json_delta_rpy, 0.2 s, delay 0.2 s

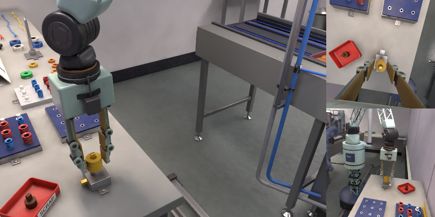R 613 532 84, 0 0 -100, 5 -100 0, 52. Camera 37 687 601, 71 -45 -54, -54 -84 1

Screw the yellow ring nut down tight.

{"arm": {"rotation": {"roll": 0.0, "pitch": 0.0, "yaw": 17.2}}}
